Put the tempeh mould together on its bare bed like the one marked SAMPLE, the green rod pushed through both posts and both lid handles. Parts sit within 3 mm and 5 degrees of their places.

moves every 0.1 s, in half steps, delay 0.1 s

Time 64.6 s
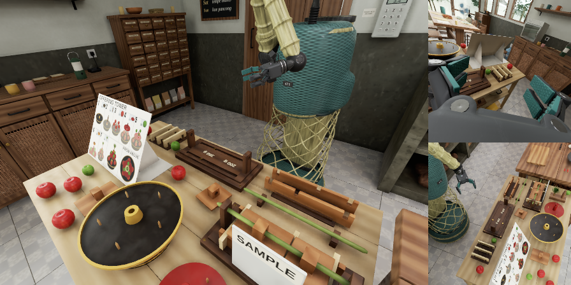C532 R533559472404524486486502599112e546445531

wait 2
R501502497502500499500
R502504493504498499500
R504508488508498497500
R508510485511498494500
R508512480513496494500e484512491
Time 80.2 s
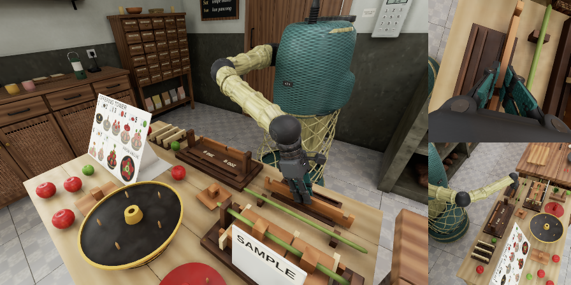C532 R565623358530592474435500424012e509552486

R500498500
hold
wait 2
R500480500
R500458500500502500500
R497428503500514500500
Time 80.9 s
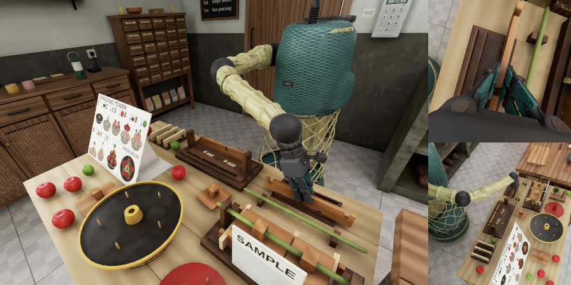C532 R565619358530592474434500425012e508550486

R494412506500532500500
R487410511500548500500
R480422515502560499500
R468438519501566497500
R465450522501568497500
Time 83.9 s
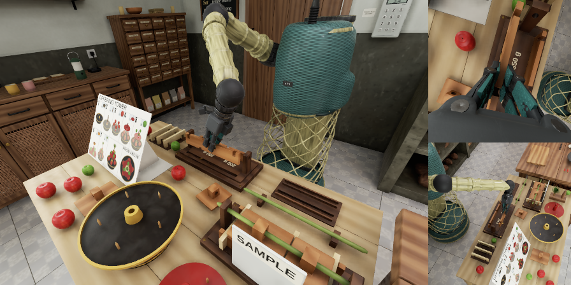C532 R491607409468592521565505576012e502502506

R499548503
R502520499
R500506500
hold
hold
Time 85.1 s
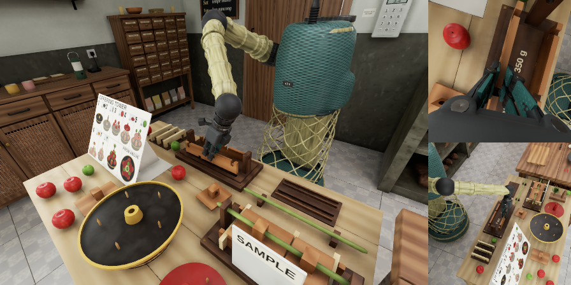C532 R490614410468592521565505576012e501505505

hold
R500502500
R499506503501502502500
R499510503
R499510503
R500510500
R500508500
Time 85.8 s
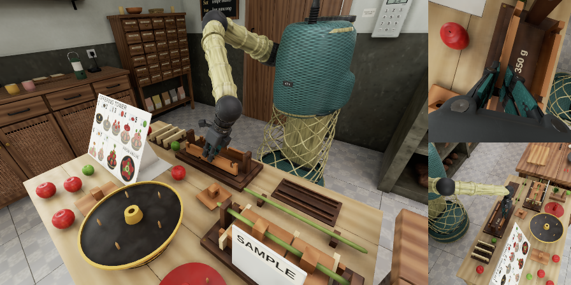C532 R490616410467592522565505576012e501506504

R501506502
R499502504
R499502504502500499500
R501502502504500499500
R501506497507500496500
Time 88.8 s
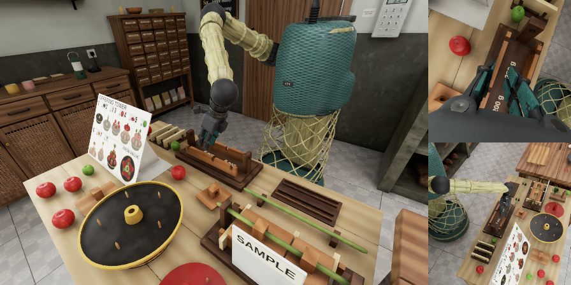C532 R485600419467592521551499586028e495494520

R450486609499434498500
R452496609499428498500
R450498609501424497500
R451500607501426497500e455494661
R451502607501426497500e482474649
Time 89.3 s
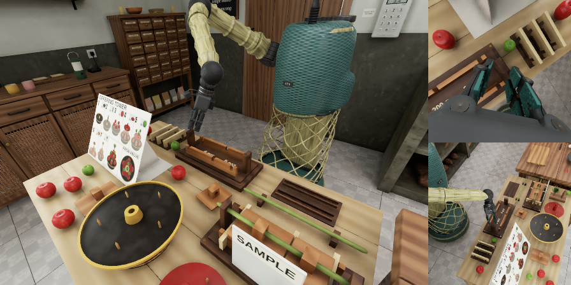C532 R472597449462593496487499599036e480487562

R453506606501430496500e487484650
R455514606501434497500e482510649
R457538599501442497500e479534632
R462554582501452497500
R477556550502468499500
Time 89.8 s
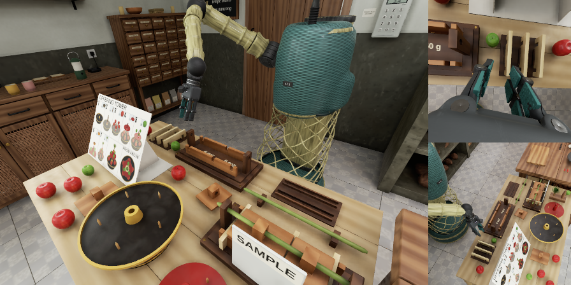C532 R459603477474593475432500573036e476491598

R491548522502484499500
R499530504
R500510500500498500500
hold
hold
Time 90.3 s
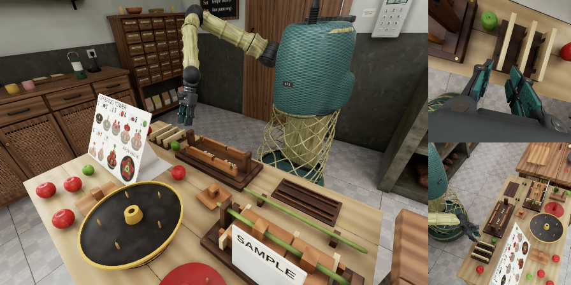C532 R457611482477593473424500565036e474496601

hold
hold
R502498499
hold
R501500497
hold
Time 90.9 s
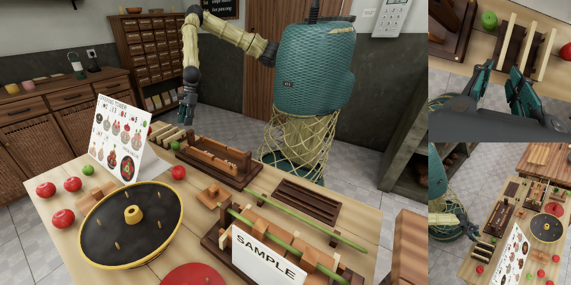C532 R457611482477593473424500565036e474495601

hold
hold
R502516499
R502536499
R500552500
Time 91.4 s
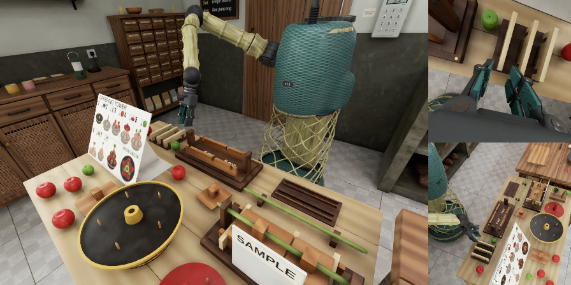C532 R457615481477594473424500565036e473497599

R500556500
R503548501
R502532499
R502514499
hold
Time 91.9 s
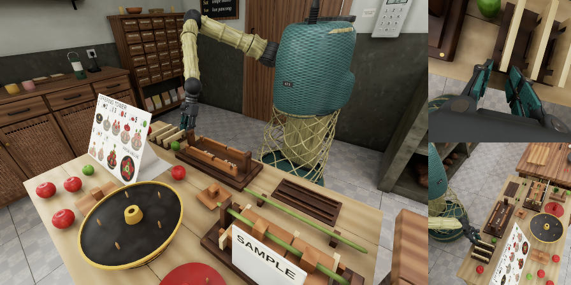C532 R458626481477594473424500565036e470501595

R500498500
R500498500501500502464
hold
hold
hold
hold
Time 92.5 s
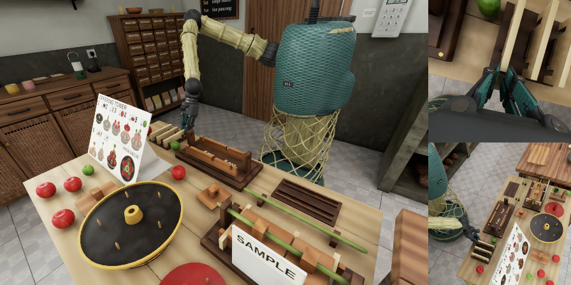C532 R457626481476593473424499565011e471501595

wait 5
R500500500
hold
hold
R500480500
R502458499
R507426496
R514406491
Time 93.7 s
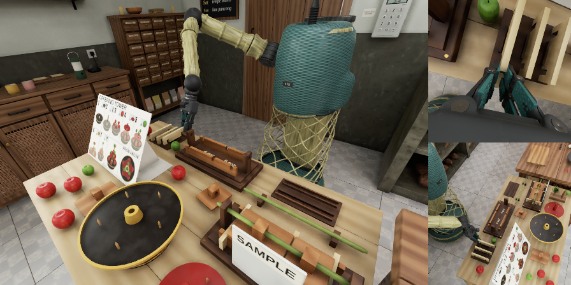C532 R458617481476593473424500565011e473497598

R532400475
R551408458
R568430439
R580452429
R588474424
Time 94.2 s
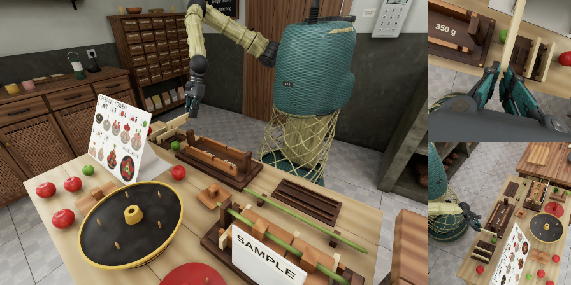C532 R472596469476593474424499565011e479484590

R590488423
R590496421498500501500
R592498421
R592496421
R590496421
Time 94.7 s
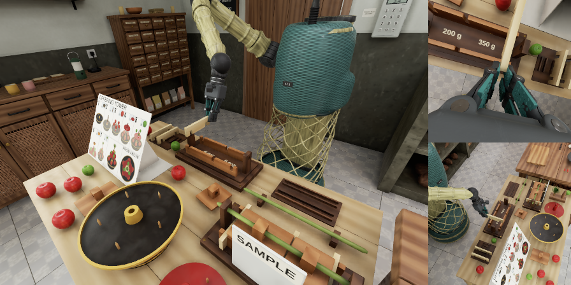C532 R496594448476593473424499565011e487477563

R592498421
R592500423
R592502421e538500407
R590506421496500501500e539506409
R587518425e545510407
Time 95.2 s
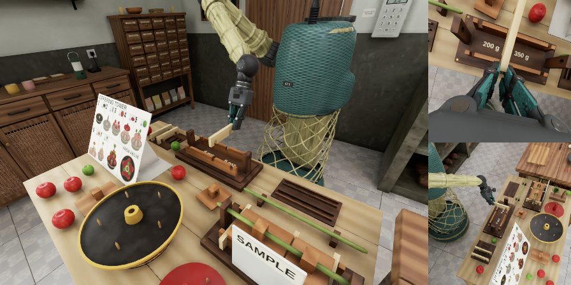C532 R521595426475593473424499565011e498476537

R579536434e544518410
R549562458e526528428
R516580484e506536449
R498570501e496532470
R497548503e496522482
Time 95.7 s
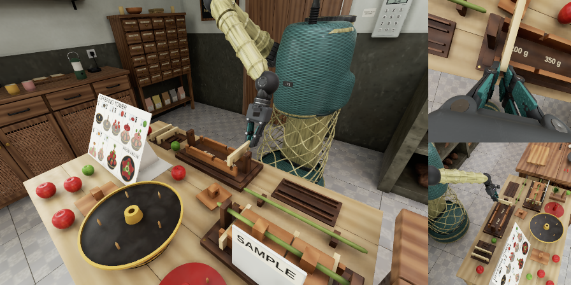C532 R532611417475593472424500565011e504483519

R501522502e497510492
Re499502498
hold
hold
R500500500
R498504501500498500500
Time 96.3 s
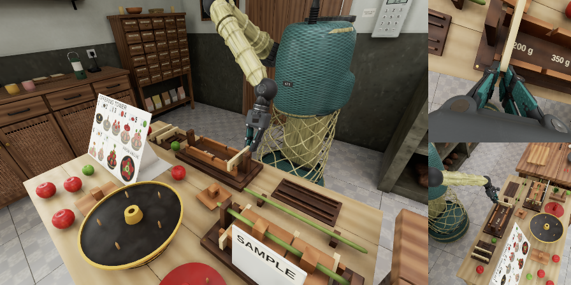C532 R532613417475593472424500565011e504485518

R499508503498498501500
R499510503
R500510500
R500510500
R500510500502500499500
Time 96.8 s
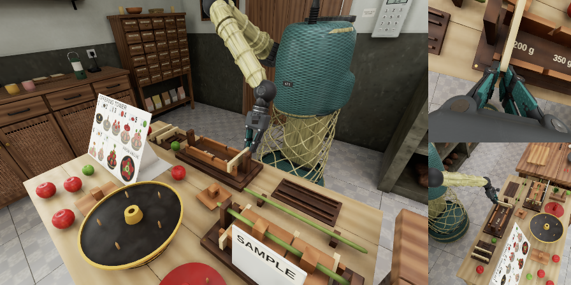C532 R532616417476592471423500564011e503486517

R497510499
R500510500503500497500
R500508500503500497500
R500508500
R500510500502500499500
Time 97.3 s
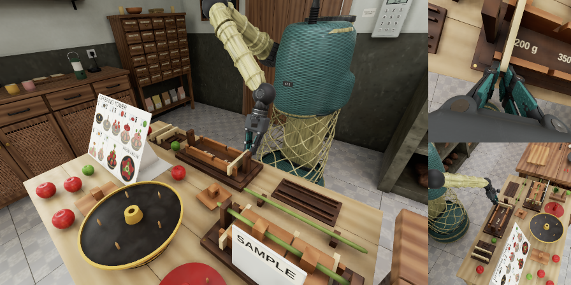C532 R532618417477594473423500564011e502488516

R500510500
R500506500501500497500
hold
hold
R500502500502500499517
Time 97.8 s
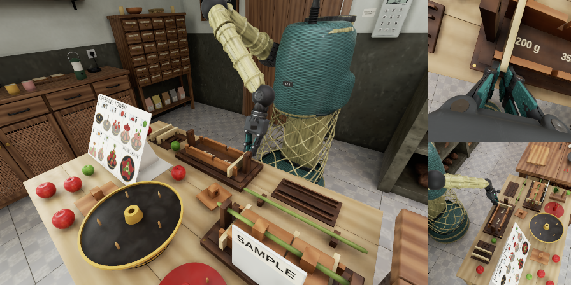C532 R532620417478594473423500564011e502489516

hold
hold
hold
hold
hold
R504480505
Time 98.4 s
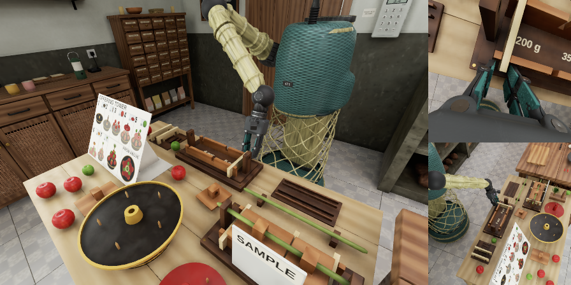C532 R532620417478594474423500564028e502490516

R508458510
R509428514
R501412516
R461422528
R422450545500500500508
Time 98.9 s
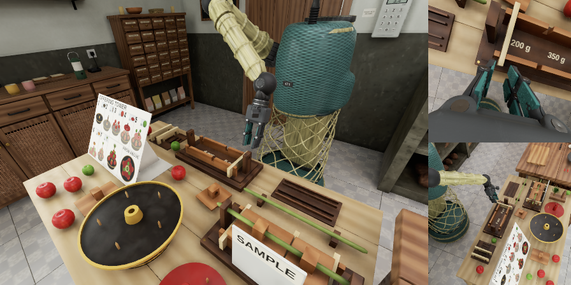C532 R532604420478594474423500564028e501480527

R401476556
R397488558
R396494556
R397498558
R395500558
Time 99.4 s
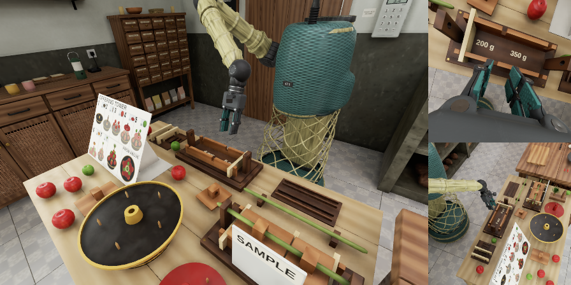C532 R505599435478594474423500564036e487481551

R397500558
R397500558501502502500
R397500558
R397500558
R397500558498500501500
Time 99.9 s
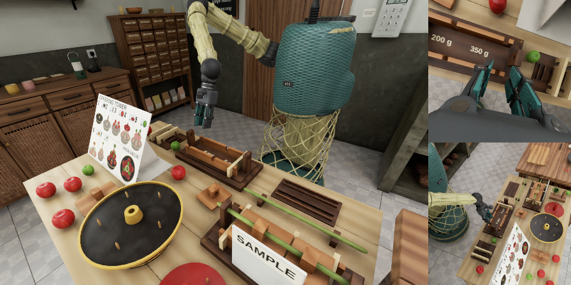C532 R477599451478594474424500565036e478487573

R397500558
R397500558
R396504556
R401512556
R406526553
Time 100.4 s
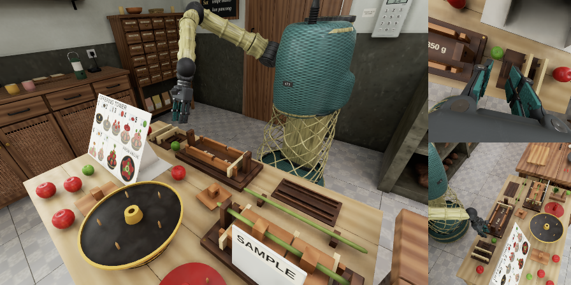C532 R449600466478594473424501564036e473496593

R418538544
R446542529
R477540512
R494524502
hold
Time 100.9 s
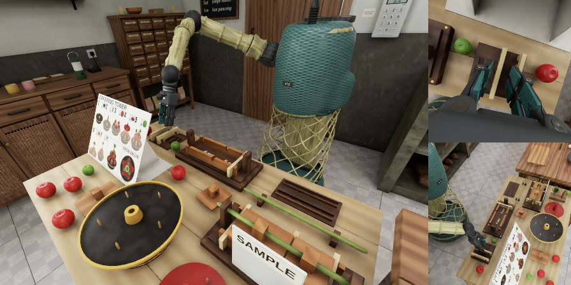C532 R433610475478594473424501564036e470503597

hold
hold
hold
hold
R500514500
R500530500501502502500
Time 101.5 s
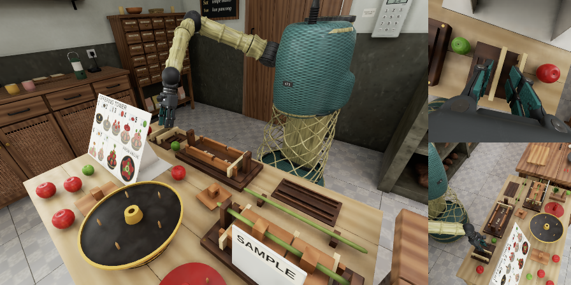C532 R434610475478594473424500565036e470503596

R500544500
R502546499
R502540499498500501500
R502528499
R502512499
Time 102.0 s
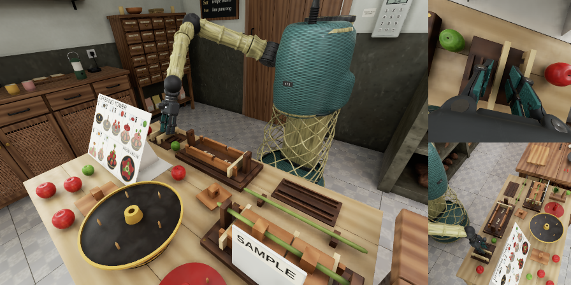C532 R434621475477593473424500565036e468507593

hold
hold
R500500500500500500464
hold
hold
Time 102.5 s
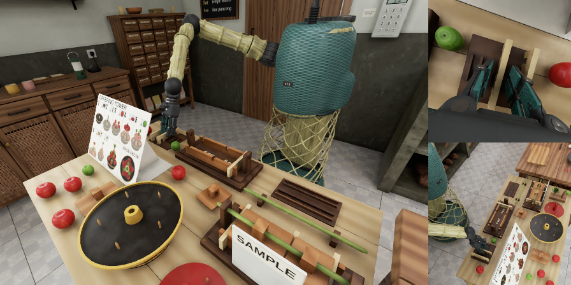C532 R434622475477593473424500565028e468507593

hold
hold
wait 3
R502478499
R502456499
R507424496
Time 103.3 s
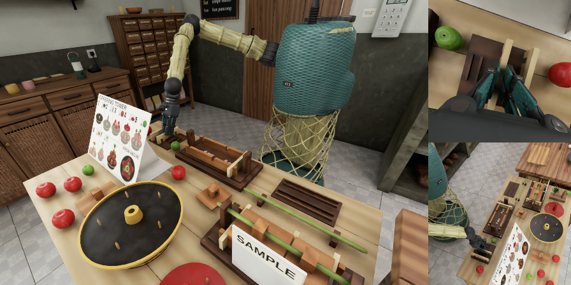C532 R434620475477593473424500565011e469505594

R513402489
R531396473
R552408455
R571430436
R587452425
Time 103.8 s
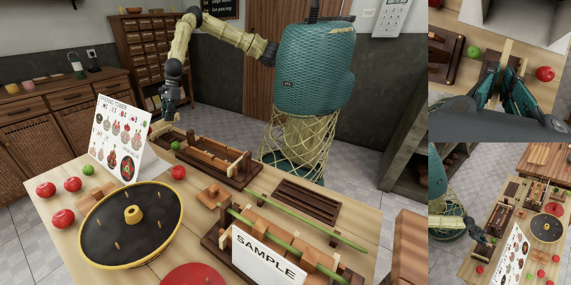C532 R442596468476593473424500565011e474493591

R592476421
R594488420500498500500
R593494418
R595496418
R595498420500500500500
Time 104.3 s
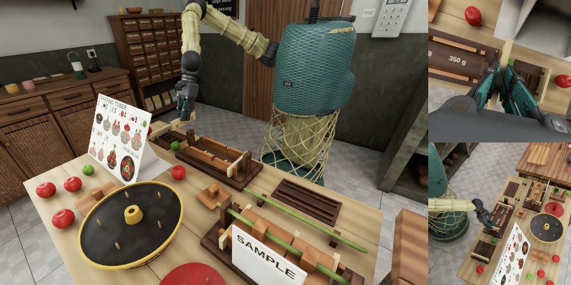C532 R467591446476593473424499565011e480485569

R595498420
R595500418
R593504418500498500500
R590516421
R585530427
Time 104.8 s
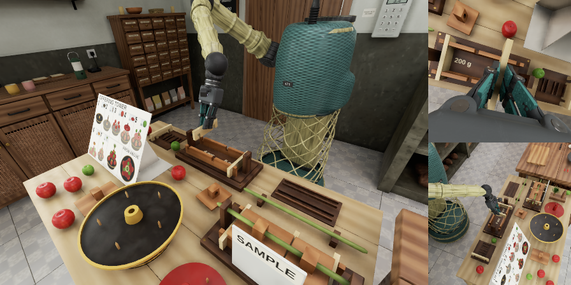C532 R492591424476594474424499565011e490482543

R554560453
R521582480
R503576497
R499552503
R501522502
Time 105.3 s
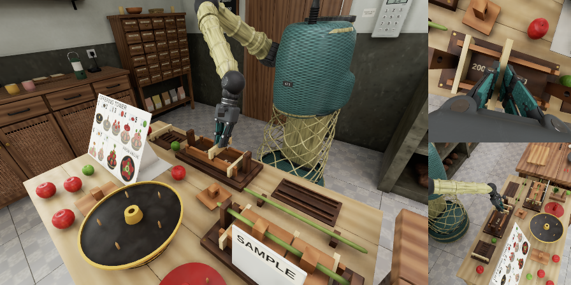C532 R502608415477593473423499564011e492489530

hold
hold
hold
hold
R500502500
R500508500
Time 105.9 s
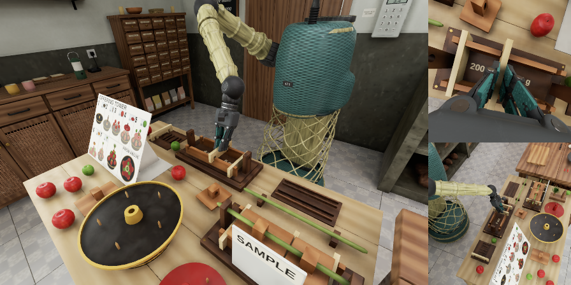C532 R502610416477593473423499564011e492489530

R499510503501502502500
R501510502
R502510499500500500500
R500510500
R498510501
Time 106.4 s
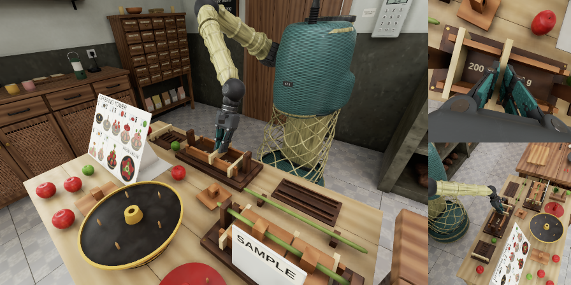C532 R502613416476593474424499565011e492490528

R500510500
R502510499
R502510499
R500510500
R500510500
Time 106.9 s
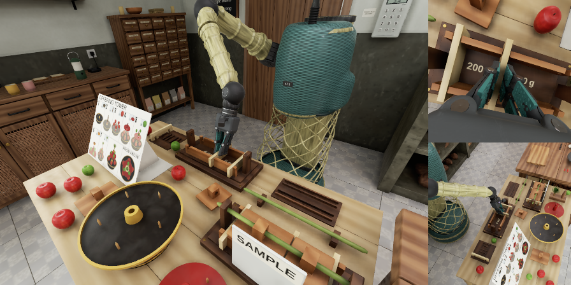C532 R502616416476593473424499565011e492492527

R500508500
hold
hold
R500502500500500500517
hold
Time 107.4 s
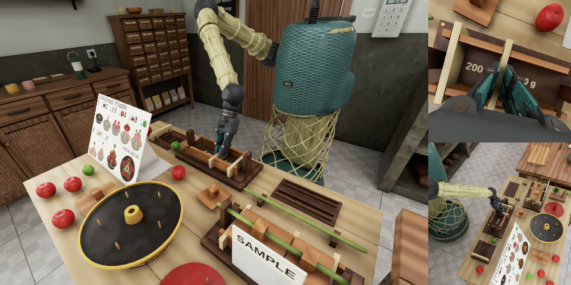C532 R502617416476593473424499565012e492492527

R500502500
hold
hold
hold
R500480500
R499456503
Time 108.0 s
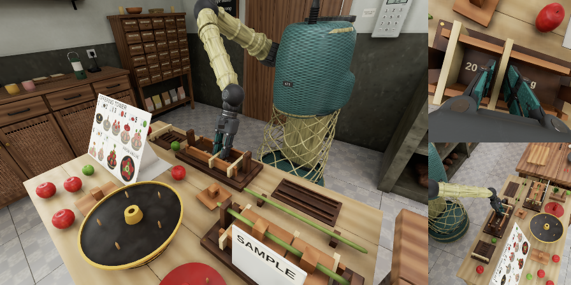C532 R502616416476593473424499565029e492492527

R492430513
R480418530
R456434557
R436460580500500500508
R425480592
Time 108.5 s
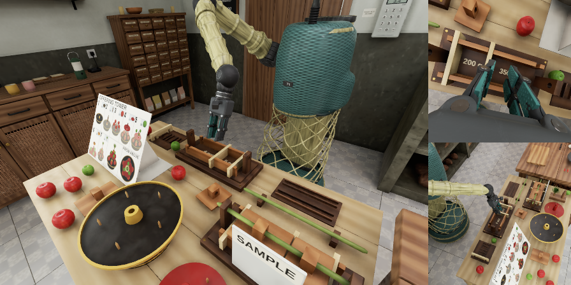C532 R493599427476593473424499565029e488483545

R426492594
R426496594
R426500594
R426500594
R424500595
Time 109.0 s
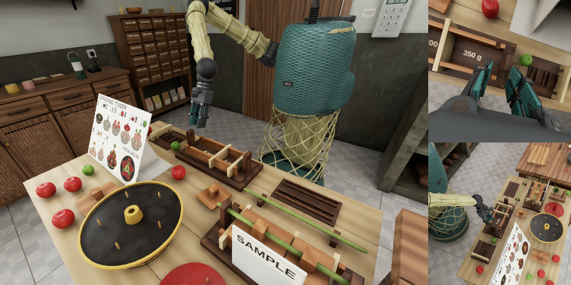C532 R472598453476593473424499564036e480484574

R428500594501502497500
R427500592
R426500594
R426502594
R428508594
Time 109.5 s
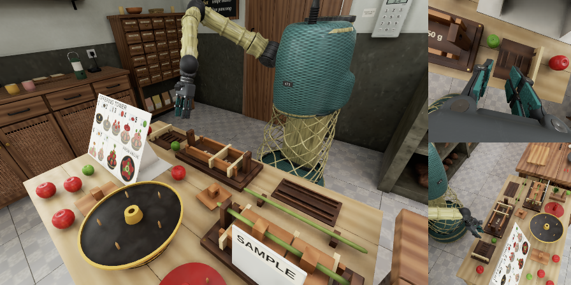C532 R452598479477593473424500565036e476491603

R429518589
R435536583500500500500
R445550569
R467552541
R485546518
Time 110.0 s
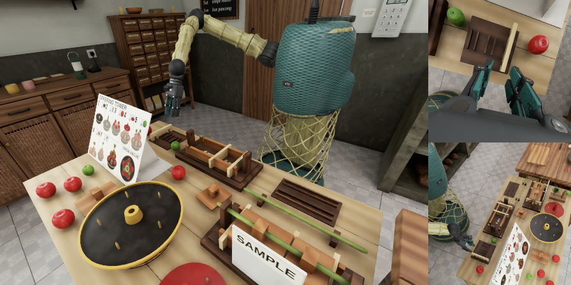C532 R437608499477593472424501565036e475501620

R497526503
hold
hold
hold
R502518499
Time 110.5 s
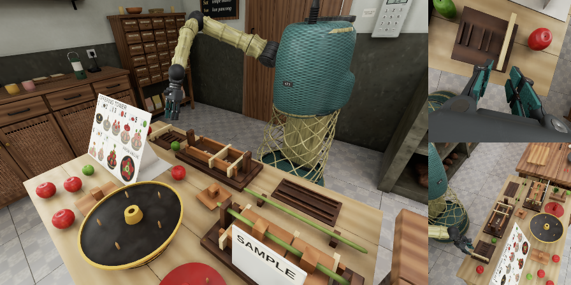C532 R436611499477593473424500565036e474502620

R502536499
R500552500
R500556500
R503548501501500502500
R502530499
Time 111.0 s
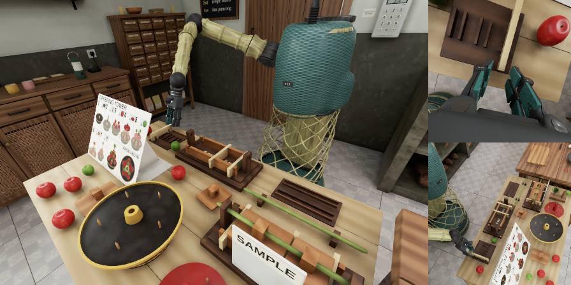C532 R436624500477593473424500565037e471506615

R502514499
R502504499
hold
R502498499500500500464
hold
